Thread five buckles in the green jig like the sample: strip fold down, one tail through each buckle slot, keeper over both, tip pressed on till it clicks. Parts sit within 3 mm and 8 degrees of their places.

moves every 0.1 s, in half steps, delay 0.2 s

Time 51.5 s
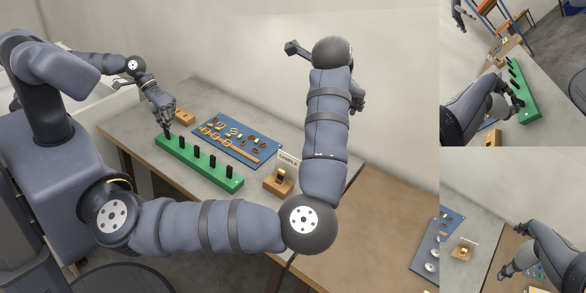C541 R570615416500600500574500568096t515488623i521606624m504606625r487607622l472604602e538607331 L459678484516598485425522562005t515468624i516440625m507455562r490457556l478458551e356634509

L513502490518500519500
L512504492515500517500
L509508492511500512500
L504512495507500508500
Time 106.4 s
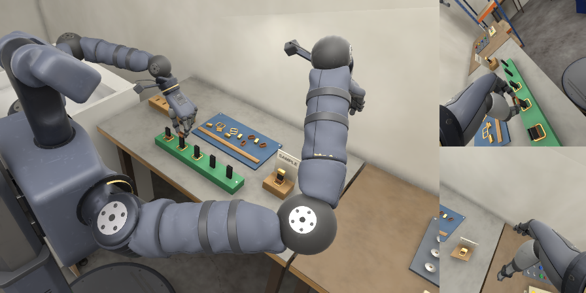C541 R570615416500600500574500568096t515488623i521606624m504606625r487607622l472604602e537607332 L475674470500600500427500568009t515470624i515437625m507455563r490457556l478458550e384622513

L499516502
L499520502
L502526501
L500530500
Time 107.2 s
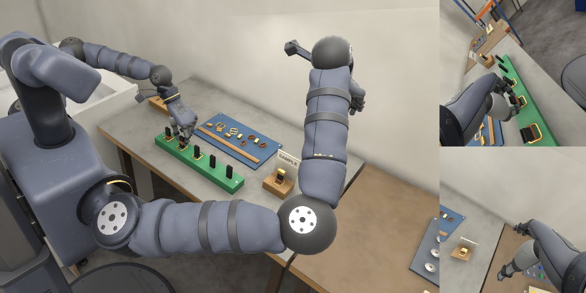C541 R571615416500600500574500568096t515488623i521606624m504606625r487607622l472604602e537607332 L475683470500600500427500568009t515470624i515436625m507455563r490457556l478458550e384626513

hold
hold
hold
hold
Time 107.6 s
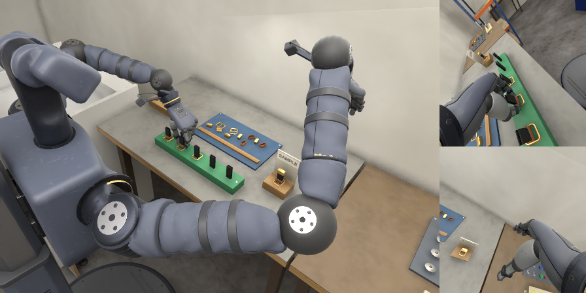C541 R570615416500600500574500568096t515488623i521606624m504606625r487607622l472604602e537607332 L475686470500600500427500568009t515470624i515437625m507455563r490457556l478458550e384628513

Lt501495499i501505499
Lt501500500i500501500
Lt500501500i500498500
Lt500503500i500497500
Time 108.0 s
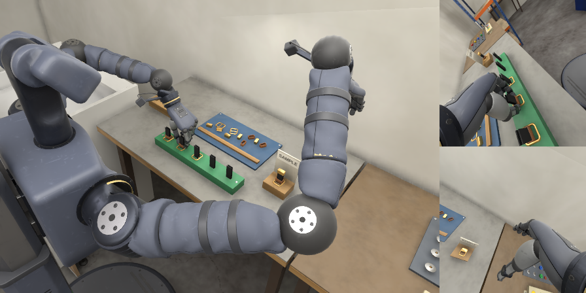C541 R570615416500600500574500568096t515488623i521606624m504606625r487607622l472604602e537607332 L475686470500600500427500568009t515470624i515436625m507455563r490457556l478458550e384628513

Li500497500
Lt500502500
Lt500502500m500501504r500501502l500501501
Li500499500m500502507r500502506l501502505
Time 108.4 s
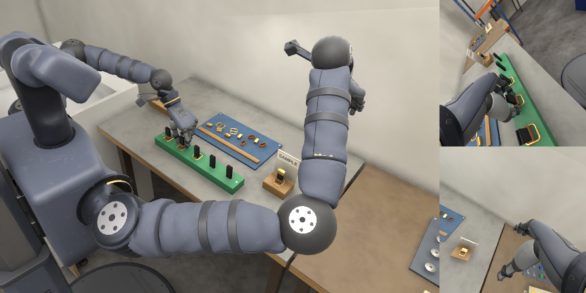C541 R570615416500600500574500568096t515488623i521606624m504606625r487607622l472604602e537607332 L475686470500600500427500568014t516473624i515433625m507455563r490457556l478458550e384628513

L500492500t500502500i500499500m499502507r500502504l500502504e504488498
L500476500i500499500m499500506r500503504l500500505
L500456500m500500502r500502504l500501504
L500436500m500500502l501501504
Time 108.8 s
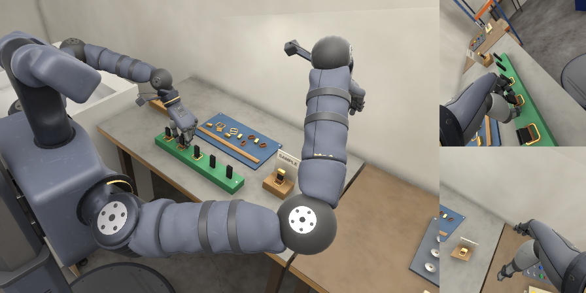C541 R570615416500600500574500568096t515488623i521606624m504606625r487607622l472604602e537607332 L475685470500600500427500568015t515475624i515431625m506457570r490459560l478460555e384627513

L516436505500492500500m500500502
L544454515500478500500r500500502
L575476525502464501500m500499502l500500501e551472495
L602490534502452501500r500499501e570466490
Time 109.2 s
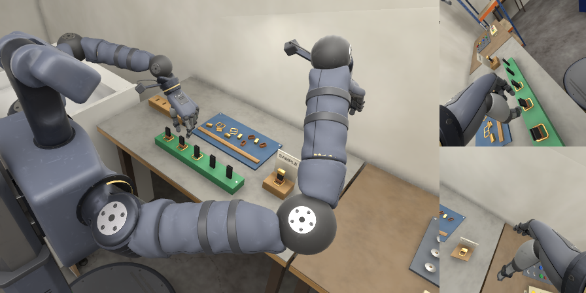C541 R570615416500600500574500568096t515488623i521606624m504606625r487607622l472604602e537607332 L477673471500600500424500565016t515475624i515431625m506457572r490461564l479461559e384622513

L616498538500446500500r500499501e582468484
L619500540500444500500e587472478
L619500540501442498500e594474470
L619500540501442498500e597478463
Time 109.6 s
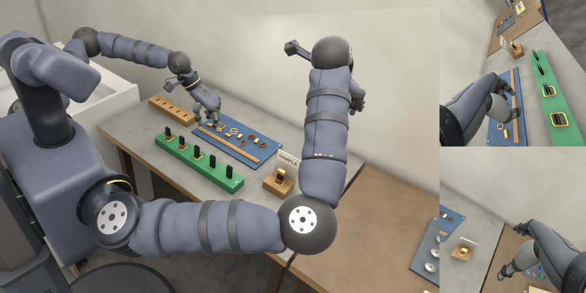C541 R571615416500600500574500568096t515488623i521606624m504606625r487607622l472604602e537607332 L499671478499600500406499535016t515475624i515431625m506457574r490460566l478461560e398616511

L619506540501444498500e599482454
L617518541501444498500
L599536534503452497500
L571556524503466497500
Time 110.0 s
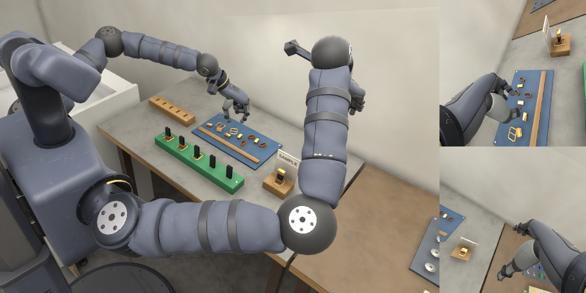C541 R570615416500600500574500568096t515488623i521606624m504606625r487607622l472604602e537607332 L524671487499600499400499495016t515475624i515431625m506457574r490460566l478461560e419612503

L539560516501480498500
L515548507
L503528503
L500512500
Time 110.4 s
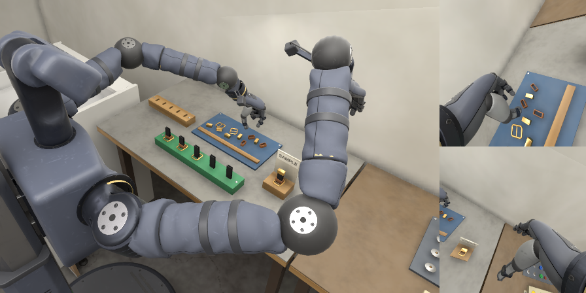C541 R571615416500600500574500568096t515488623i521606624m504606625r487607622l472604602e537607332 L537682491499600499404499473016t515475624i515431625m506457574r490460566l478461560e434617495

hold
hold
hold
hold
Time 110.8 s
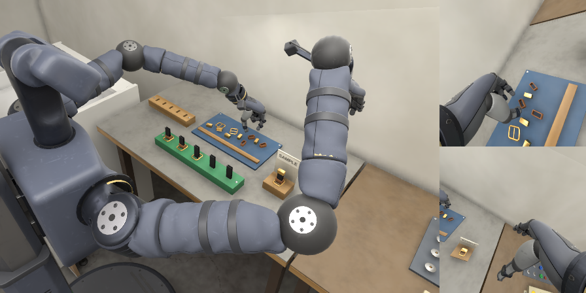C541 R571615416500600500574500568096t515488623i521606624m504606625r487607622l472604602e537607332 L537684491500600500404500473016t515475624i515431625m506457574r490460566l478461560e435619495

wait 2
L500508500500498500500
L500518500
L498530499500498500500e504508498
L498536499e508508496
L498532499
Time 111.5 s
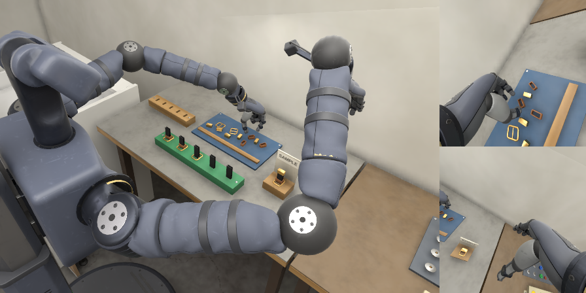C541 R570615416500600500574500568096t515488623i521606624m504606625r487607622l472604602e537607332 L537686491500600500404500472016t515475624i515431625m506457574r490460566l478461560e435620495

L500520500
hold
L500502500
hold
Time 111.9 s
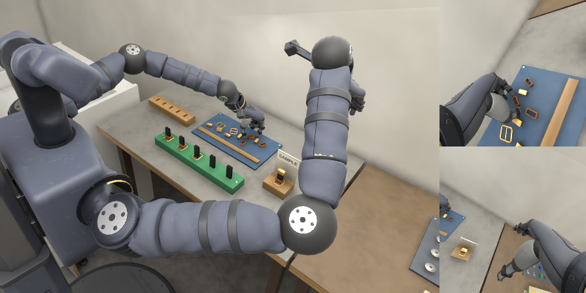C541 R571615416500600500574500568096t515488623i521606624m504606625r487607622l472604602e537607332 L537692491500600500404500472016t515475624i515431625m506457574r490460566l478461560e436622494

hold
Lt500496500i500504500
hold
Li500505500
Lt499497500i500505500
Lt499497500i500505500
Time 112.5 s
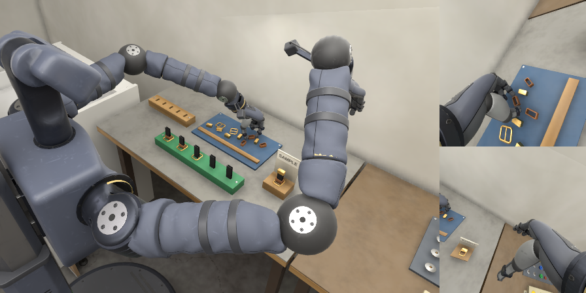C541 R570615416500600500574500568096t515488623i521606624m504606625r487607622l472604602e537607332 L537693491500600500404500472013t516473624i515433625m506457574r490460566l478461560e436622494

Lt499500500i500502499
Lt501496499i501506498m500500499r500500499l501500499
Lt502491497i502509497m500500497r500500497l501500497
Lt502488497i502510497
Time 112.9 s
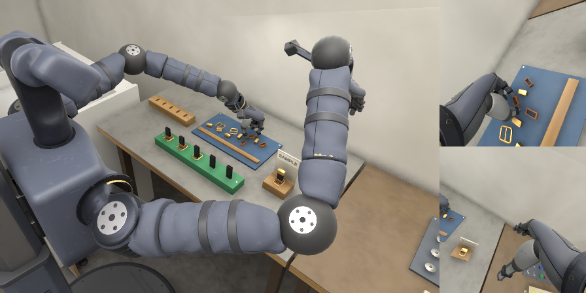C541 R570615416500600500574500568096t515488623i521606624m504606625r487607622l472604602e537607332 L537693491500600500404500472011t515472624i515435626m506457574r490460566l478461560e436622494

Lm500500497r500500497l501500497
L500494500i501510497m500500497r500500497l501499497
L500480500m500500497
L496454499501502498500m500500497r500500497l500500498
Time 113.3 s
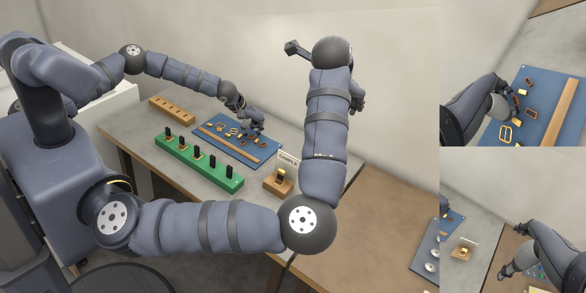C541 R570615416500600500574500568096t515488623i521606624m504606625r487607622l472604602e537607332 L537693491500600500404500472008t516470624i516437625m507456571r490460563l479461557e436622494

L489426494501506498500m500500497r500500497l500500498
L471416482500516500500
L443426462500532503500m500500497r500499498l500499498e445458527
L422446447502544501500e431466534
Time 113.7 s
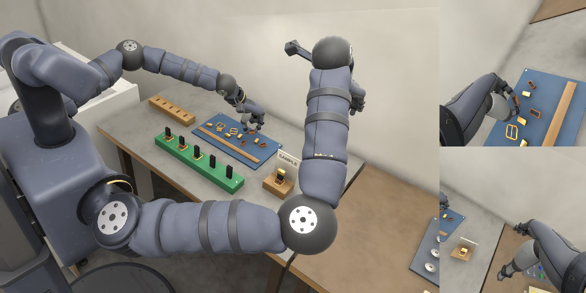C541 R571615416500600500574500568096t515488623i521606624m504606625r487607622l472604602e537607332 L536684491501600500404501474008t516470624i515437625m507456567r490460559l479461554e434618495

L410466440500552500500e423482538
L404482435499556502500m500499498r499499499l500499499e423502538
L402486433499558502500e428512534
L402490433499560502500e432516530
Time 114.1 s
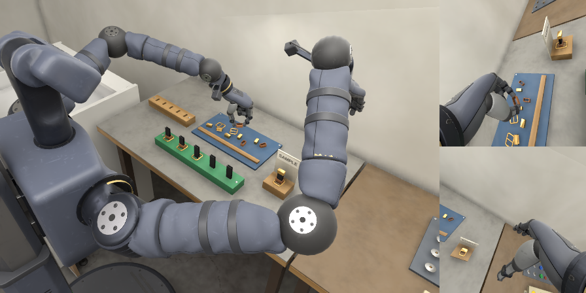C541 R570615416500600500574500568096t515488623i521606624m504606625r487607622l472604602e537607332 L521672481500600501400500502008t516470624i515437625m507456564r491459558l479460552e420611502

L404492435499558502500r500499499l500499499e439518525
L410496440499554502500e452520518
L424502448497546503500e463520514
L445510463497534503500
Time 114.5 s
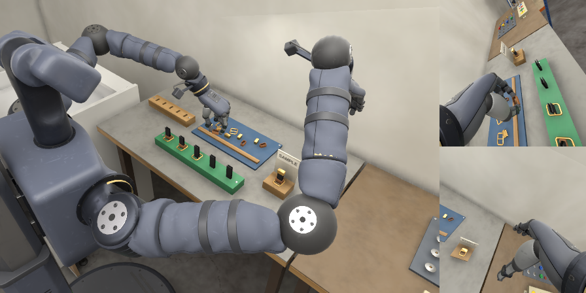C541 R570615416500600500574500568096t515488623i521606624m504606625r487607622l472604602e537607332 L501669467501600501410500543009t516470624i515437625m507455563r490458557l478459551e406613508

L469516478499520502500
L486516489
L495510496499502502500
hold
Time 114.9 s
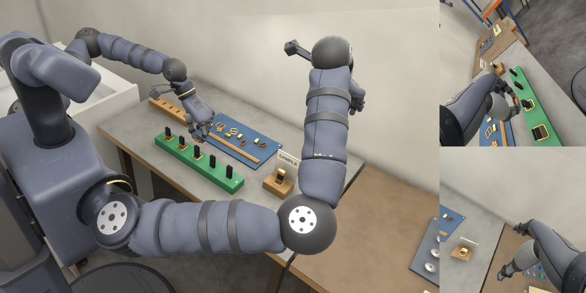C541 R570615416500600500574500568096t515488623i521606624m504606625r487607622l472604602e537607332 L488671459500600501423500564009t516470624i515437625m507455563r490458556l478458550e400617510

hold
hold
hold
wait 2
L499508502
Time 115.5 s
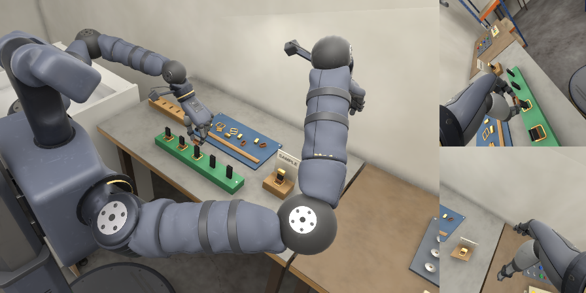C541 R570615416500600500574500568096t515488623i521606624m504606625r487607622l472604602e537607332 L488672458500600500424499565009t516470624i515437625m507455563r490458556l478458550e400617511

L499516504
L500516503498500499500
L500512500
L500512500
L500512500
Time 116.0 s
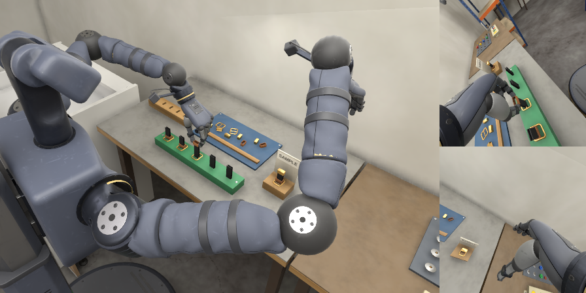C541 R570615416500600500574500568096t515488623i521606624m504606625r487607622l472604602e537607332 L488674459500600500424500565009t516470624i515437625m507455563r490458556l478458550e400619511

L500516500
L500520500
L500526500
L500530500
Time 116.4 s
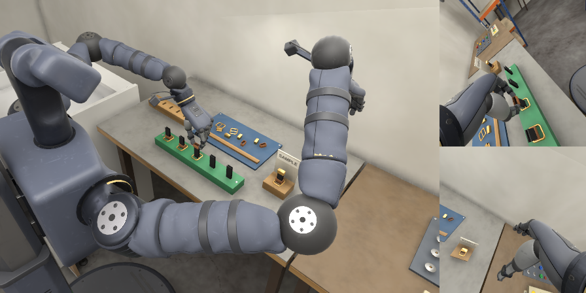C541 R570615416500600500574500568096t515488623i521606624m504606625r487607622l472604602e537607332 L488677459500600500424500565009t516470624i515437625m507455563r490458556l478458550e400620511

L500530500e506508499
L500524500e503502500
L500518500
L500512500
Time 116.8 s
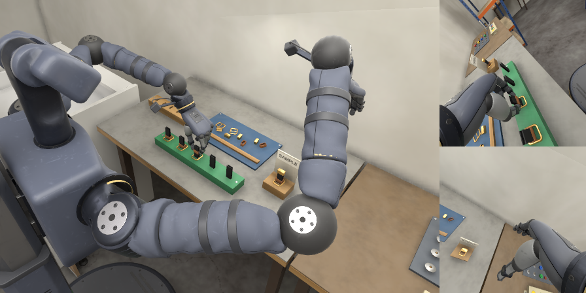C541 R570615416500600500574500568096t515488623i521606624m504606625r487607622l472604602e537607332 L488683459500600500424500565009t516470624i515437625m507455563r490458556l478458550e401623511

L500506500
L500502500
hold
hold
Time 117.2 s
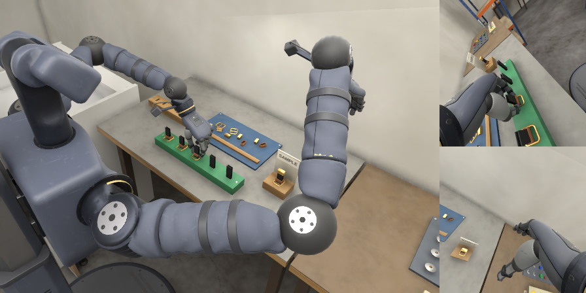C541 R571615416500600500574500568096t515488623i521606624m504606625r487607622l472604602e537607332 L488686459500600500424500565009t516470624i515437625m507455563r490458556l478458550e401624511

Lt501492498i501507498r500499500
Lt500497499i500502499
Lt500501500i500499500r500501500
Lt500502500i500498500r500501500
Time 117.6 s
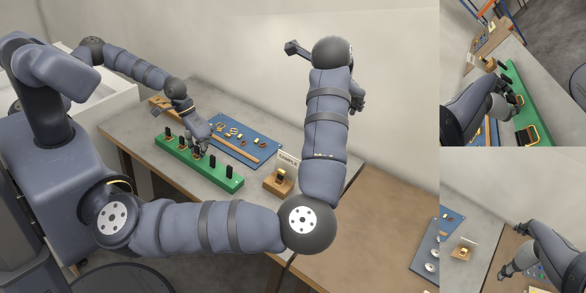C541 R570615416500600500574500568096t515488623i521606624m504606625r487607622l472604602e537607332 L488686459500600500424500565009t516470624i515437625m507455563r490458556l478458550e401624511

Lt500503500i500498500
hold
L499498502
L499484502t500501500i500499500m500501505r500502502l500500503
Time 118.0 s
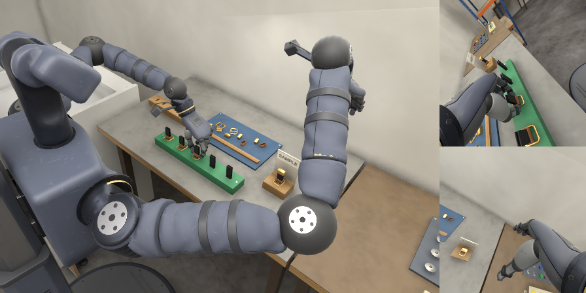C541 R570615416500600500574500568096t515488623i521606624m504606625r487607622l472604602e537607332 L488686459500600500424500565012t515472624i515434625m507455563r490458556l478458550e401624511

L498468499t500501500i500498500m500501506r500501506l500501503
L498446499m500500506r500501505l501502506
L500434503m500500504l500501503
L506444528500496500500m499499504r500500502l501502505
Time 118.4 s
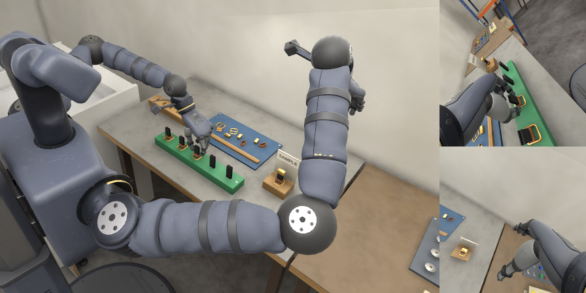C541 R571615416500600500574500568096t515488623i521606624m504606625r487607622l472604602e537607332 L488683459500600500424500565014t515474624i515433625m507456567r490460558l478458553e401622511

L511466556500490500500m499500502r500500502e484486500
L516482588500484500500m500500502r500500502
L520492609500478500500m500500502r500500502
L522498619500476500500r500500502l500500501
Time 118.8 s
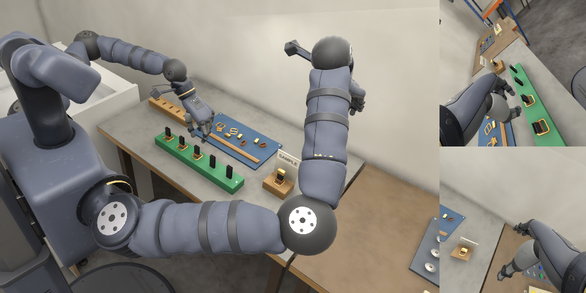C541 R570615416500600500574500568096t515488623i521606624m504606625r487607622l472604602e537607332 L489672464501600500422500562015t515474624i515431625m506456571r490460563l479461558e398619511

L521504620502476501500t500501500m500500502r500500502e493506502
L521512617502478501500
L521526607500478500500
L517546581500484500500
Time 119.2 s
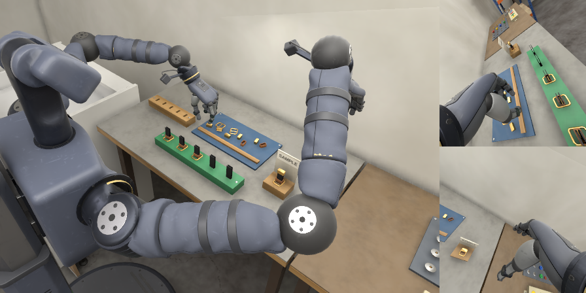C541 R570615416500600500574500568096t515488623i521606624m504606625r487607622l472604602e537607332 L494671489500600500413500549015t515475624i515431625m506456573r490460565l479461560e395621512

L510558552501490498500
L504552524
L501534508
L500514500
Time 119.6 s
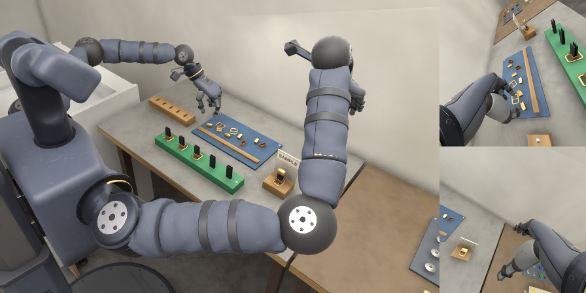C541 R571615416500600500574500568096t515488623i521606624m504606625r487607622l472604602e537607332 L497679506500600499407500538016t515475624i515431625m506456574r490460566l479461560e397626512

L500504500
hold
hold
hold
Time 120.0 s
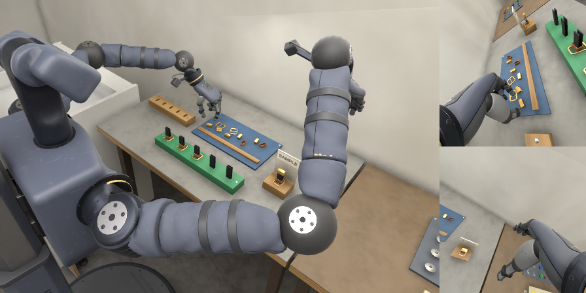C541 R571615416500600500574500568096t515488623i521606624m504606625r487607622l472604602e537607332 L497684508501600500407501537016t515475624i515431625m506456574r490460566l479461560e397629512

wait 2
L500508497e503496500
L500518497502500501500
L501530498
L501538498
L500534500
